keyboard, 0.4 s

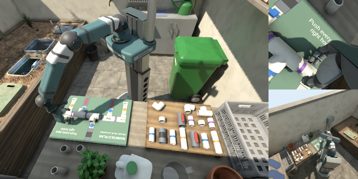R -491 793 396, 7 80 60, -9 60 -79, 42, tips 15 18 124, 24 75 126, 6 75 126. Base. Camera 1732, -2 79 61, 100 2 0

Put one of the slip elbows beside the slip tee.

> a12 r23 s3 x1
